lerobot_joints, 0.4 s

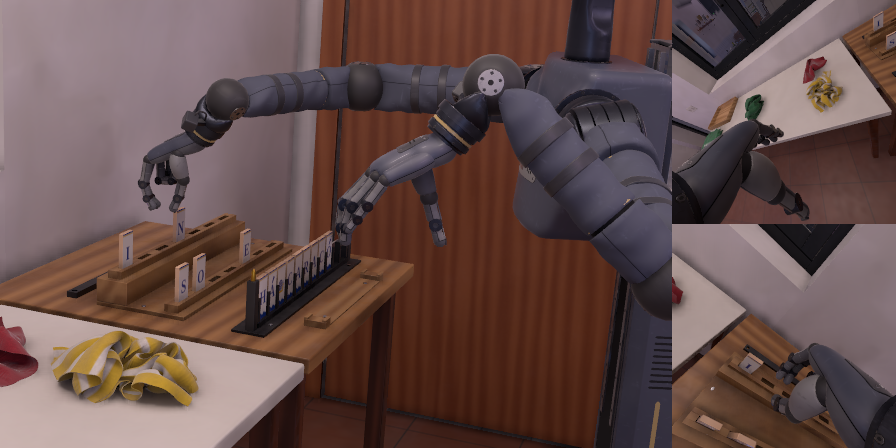R joints 87 20 -90 64 -128 74 -109, 730 -145 172, 2 -1 -100, 93 -36 2, 22, tips 15 28 124, 23 65 125, 7 65 125, -10 40 66, -22 39 60. L joints -13 69 50 127 78 -97 20, 381 438 293, 0 0 -100, -100 0 0, 96, tips 15 12 123, 21 -106 124, 4 -106 125, -13 -107 122, -28 -104 102. Torso joints 649. Base. Camera 515 1777 654, -5 -97 -25, -100 3 6
{"right_j1.pos": 87.4, "right_j2.pos": 20.3, "right_j3.pos": -89.6, "right_j4.pos": 64.1, "right_j5.pos": -127.6, "right_j6.pos": 73.8, "right_j7.pos": -109.0, "right_grip.pos": 23, "right_thumb_x.pos": 14.8, "right_thumb_y.pos": 28.5, "right_thumb_z.pos": 124.1, "right_index_x.pos": 23.4, "right_index_y.pos": 65.2, "right_index_z.pos": 125.3, "right_middle_x.pos": 6.5, "right_middle_y.pos": 65.5, "right_middle_z.pos": 125.0, "right_ring_x.pos": -9.8, "right_ring_y.pos": 40.0, "right_ring_z.pos": 66.2, "right_little_x.pos": -21.7, "right_little_y.pos": 38.7, "right_little_z.pos": 59.6, "left_j1.pos": -13.0, "left_j2.pos": 68.7, "left_j3.pos": 50.4, "left_j4.pos": 126.8, "left_j5.pos": 78.2, "left_j6.pos": -96.8, "left_j7.pos": 19.6, "left_grip.pos": 100, "left_thumb_x.pos": 15.1, "left_thumb_y.pos": 12.0, "left_thumb_z.pos": 123.1, "left_index_x.pos": 21.1, "left_index_y.pos": -105.7, "left_index_z.pos": 124.2, "left_middle_x.pos": 4.0, "left_middle_y.pos": -106.2, "left_middle_z.pos": 125.3, "left_ring_x.pos": -12.5, "left_ring_y.pos": -106.9, "left_ring_z.pos": 121.5, "left_little_x.pos": -28.1, "left_little_y.pos": -104.4, "left_little_z.pos": 102.2, "t1.pos": 648.9, "forward.pos": 0.0, "left.pos": 0.0, "turn_left.pos": 0.0}

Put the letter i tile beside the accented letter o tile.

{"right_j1.pos": 86.0, "right_j2.pos": 2.5, "right_j3.pos": -88.7, "right_j4.pos": 31.1, "right_j5.pos": -125.0, "right_j6.pos": 63.8, "right_j7.pos": -121.6, "right_grip.pos": 23, "right_thumb_x.pos": 14.9, "right_thumb_y.pos": 29.1, "right_thumb_z.pos": 124.1, "right_index_x.pos": 23.4, "right_index_y.pos": 65.3, "right_index_z.pos": 125.3, "right_middle_x.pos": 6.5, "right_middle_y.pos": 64.7, "right_middle_z.pos": 125.0, "right_ring_x.pos": -9.9, "right_ring_y.pos": 40.4, "right_ring_z.pos": 66.1, "right_little_x.pos": -21.5, "right_little_y.pos": 38.7, "right_little_z.pos": 59.5, "left_j1.pos": -12.9, "left_j2.pos": 68.7, "left_j3.pos": 50.4, "left_j4.pos": 126.9, "left_j5.pos": 78.3, "left_j6.pos": -96.8, "left_j7.pos": 19.7, "left_grip.pos": 100, "left_thumb_x.pos": 15.1, "left_thumb_y.pos": 12.0, "left_thumb_z.pos": 123.1, "left_index_x.pos": 21.1, "left_index_y.pos": -105.7, "left_index_z.pos": 124.2, "left_middle_x.pos": 4.0, "left_middle_y.pos": -106.2, "left_middle_z.pos": 125.3, "left_ring_x.pos": -12.5, "left_ring_y.pos": -106.9, "left_ring_z.pos": 121.5, "left_little_x.pos": -28.1, "left_little_y.pos": -104.4, "left_little_z.pos": 102.2, "t1.pos": 648.8, "forward.pos": 0.0, "left.pos": 0.0, "turn_left.pos": 0.0}
